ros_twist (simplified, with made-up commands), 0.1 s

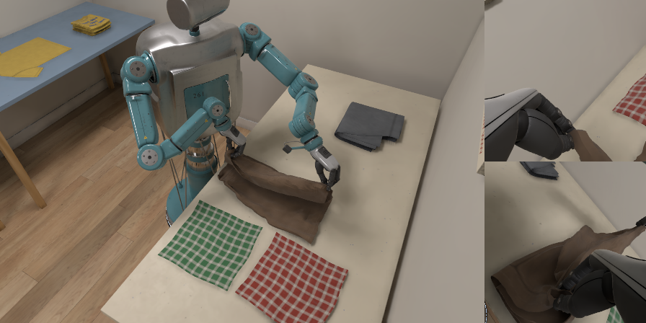R 322 -6 901, -16 -13 -98, 77 61 -21, 0, tips 14 41 125, 21 53 126, 2 47 124. L 697 134 967, 32 -3 -95, -93 -19 -31, 0, tips 14 -40 124, 21 -51 126, 5 -41 122. Base. Camera 1173 -542 1852, -58 40 -71, 56 83 0

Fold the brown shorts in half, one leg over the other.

right_twist: {linear: {x: -0.005, y: -0.030, z: -0.023}, angular: {x: -0.04, y: 0.05, z: 0.00}}
right_gripper: {position: 0.000}
right_thumb: {thumb_x: 0.000, thumb_y: 0.000, thumb_z: 0.000}
right_index: {index_x: 0.000, index_y: 0.000, index_z: 0.000}
right_middle: {middle_x: 0.000, middle_y: 0.000, middle_z: 0.000}
left_twist: {linear: {x: 0.019, y: -0.045, z: -0.044}, angular: {x: 0.03, y: -0.08, z: -0.16}}
left_gripper: {position: 0.001}
left_thumb: {thumb_x: 0.000, thumb_y: 0.000, thumb_z: 0.000}
left_index: {index_x: 0.000, index_y: 0.000, index_z: 0.000}
left_middle: {middle_x: 0.000, middle_y: 0.000, middle_z: 0.000}
cmd_vel: {linear: {x: 0.000, y: 0.000}, angular: {z: 0.00}}
